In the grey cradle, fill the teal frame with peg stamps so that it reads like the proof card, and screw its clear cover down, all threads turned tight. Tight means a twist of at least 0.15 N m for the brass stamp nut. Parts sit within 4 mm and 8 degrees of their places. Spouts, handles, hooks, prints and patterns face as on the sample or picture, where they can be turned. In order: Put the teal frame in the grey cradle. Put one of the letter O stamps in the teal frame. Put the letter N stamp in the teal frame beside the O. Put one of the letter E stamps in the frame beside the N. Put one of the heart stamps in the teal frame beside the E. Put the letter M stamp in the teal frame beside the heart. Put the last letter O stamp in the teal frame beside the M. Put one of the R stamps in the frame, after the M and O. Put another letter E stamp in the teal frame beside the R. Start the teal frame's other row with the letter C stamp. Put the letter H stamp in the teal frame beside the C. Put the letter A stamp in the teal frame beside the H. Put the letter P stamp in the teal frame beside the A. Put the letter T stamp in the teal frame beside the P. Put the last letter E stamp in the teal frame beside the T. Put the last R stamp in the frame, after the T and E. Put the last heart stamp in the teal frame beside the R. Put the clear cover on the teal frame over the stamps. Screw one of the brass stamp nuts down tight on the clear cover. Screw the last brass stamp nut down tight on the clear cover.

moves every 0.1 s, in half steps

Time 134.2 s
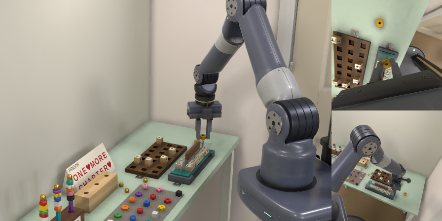C519 R535683699500600500598500519024e557559652

R500512500
R500516498
R500514498
hold
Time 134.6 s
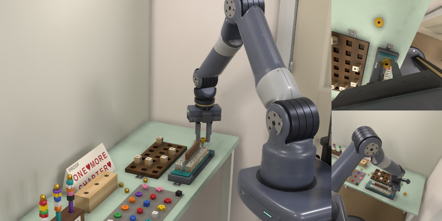C519 R535686699501600500598499519024e556560653

R500502500
hold
hold
R500500500500550500500
R500500500500600500500
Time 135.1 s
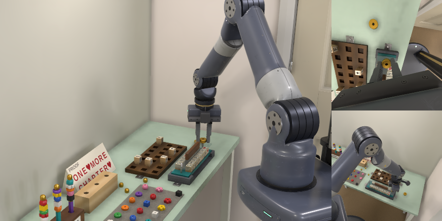C519 R535686699501600500600499493024e556561653

R500500500500616500500
R500500500502616500500
R500500498502618500500
R500500498502618502500
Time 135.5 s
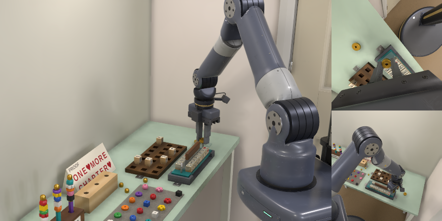C519 R535686699501600500557499418024e556561653

R500500498502618502500
R500500498502616500500
R500500498502620500500
R500500498502620500500
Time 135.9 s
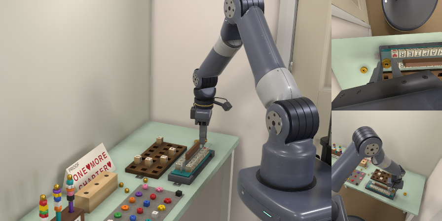C519 R535686699501600500472500404024e556561653

R500500498502616500500
R500500498502616500500
R500500498502618500500
R500500496502616500500
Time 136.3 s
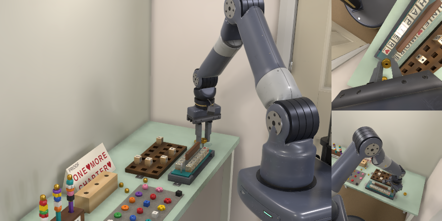C519 R535686700501600500407501462024e556561654

R500500496502618500500
R500500496502616500500
R498500496502616502500
R498500496502618502500
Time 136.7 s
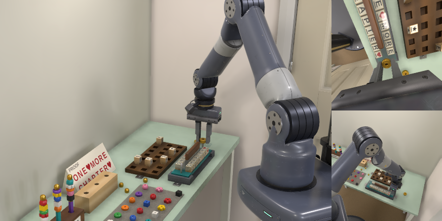C519 R535686700501600501412501548024e556561654

R498500496500620502500
R498500496500618502500
R498500496502618502500
R498500498502616502500
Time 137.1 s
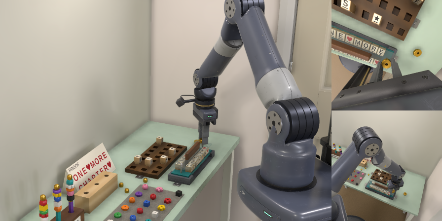C519 R535687699501600500482500598024e556561654

R498500498502618502500
R498500498502618500500
R498500498502620500500
R498500500502612500500
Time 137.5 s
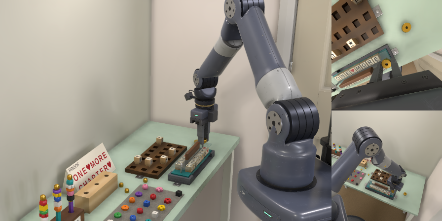C519 R535687699501600499565500576024e556561654

R498500500502570500500
hold
R498500500502504500500
hold
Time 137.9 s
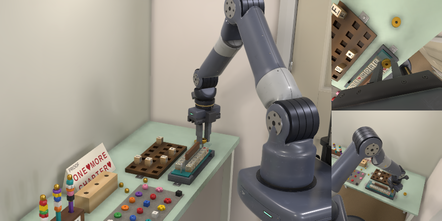C519 R535687699501600499579500561024e556561654

hold
R498500500502498500510
R498500500502498500508
hold
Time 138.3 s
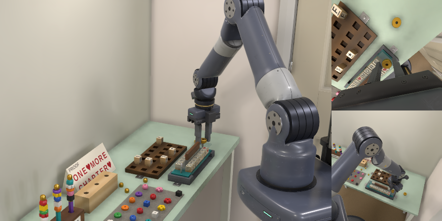C519 R534687699501600500579499561032e556561654

hold
R500498500502492500500
R500498500500450500500
R500498498500406500500
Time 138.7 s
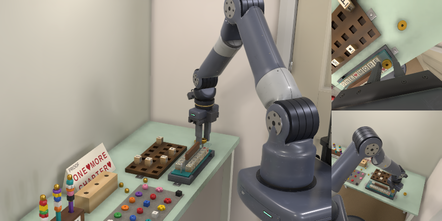C519 R534687699501600500560499580032e556561654

R502498498500388500500
R502498498500382500500
R500500498500380498500
R500500498500382498500
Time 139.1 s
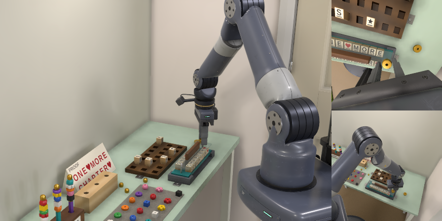C519 R535687699501600501476500597032e556561653

R500500498498384500500
R500498500498382500500
R500498500500382500500
R500498498500380500500
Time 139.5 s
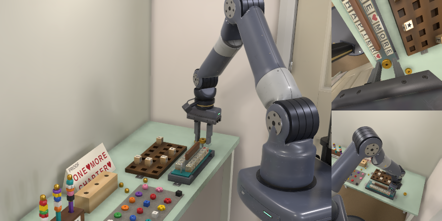C519 R535687699501600500409501542032e556561654

R500500498500384500500
R500500500500382500500
R500498500500382500500
R500498498500380500500
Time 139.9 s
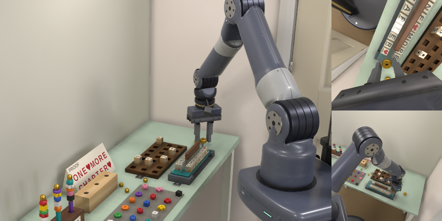C519 R535686699500600500411500455032e556561654

R500498498500384500500
R500500498500384498500
R500500500500380498500
R500498500500382500500
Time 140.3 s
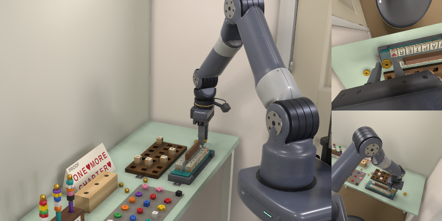C519 R535687699501600500479500402032e556561654

R500498498500382500500
R500500498500382500500
R500500498500382500500
R500498500500384500500
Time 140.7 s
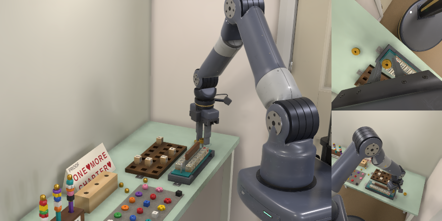C519 R535687699500600500563500422032e556561654

R500498500500380500500
R500498498500382500500
R500500498500380500500
R500500498500388500468
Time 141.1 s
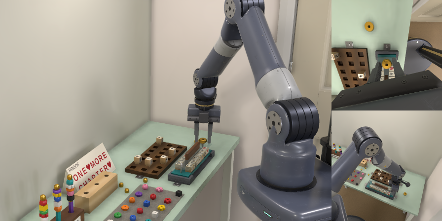C519 R535687699501600500600499500032e556561654

R500498498500432500500
R500498498
R500498500502496500500
hold
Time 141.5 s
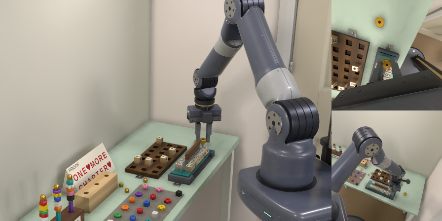C519 R535686699501600500598499521025e556561654

hold
R500498498500502500500
R500498498500510500500
R500498498500550500500
R500498498500594500500
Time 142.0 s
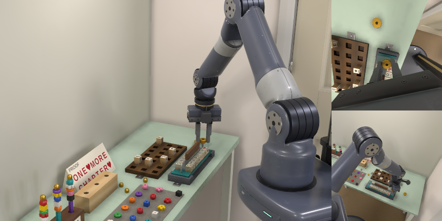C519 R535686699501600500600499505024e556561654

R500498498500614500500
R500498500500616500500
R500498500500620500500
R500498498500620500500
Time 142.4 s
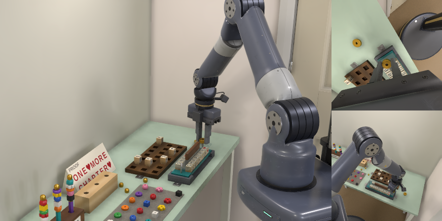C519 R535687699501600500567499426024e556561654

R500498498500618500500
R500498498500618500500
R500498498500618500500
R500498498500620500500
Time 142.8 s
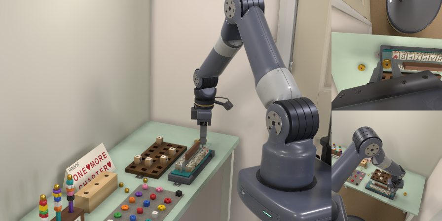C519 R535687699500600500484500401024e556561654

R500498498500618500500
R500498498500616500500
R500498498500618500500
R500498498500618500500
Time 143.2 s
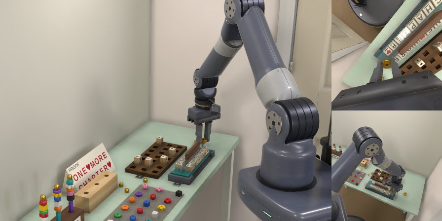C519 R535687699500600500413500451024e556561654

R500498500500618500500
R500498500500618500500
R500498498500618500500
R500498498500620500500
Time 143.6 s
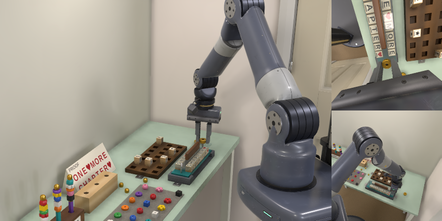C519 R535687699500600500407500537024e556561654

R500498498500620500500
R500498498500618500500
R500498498500618500500
R500498498500620500500
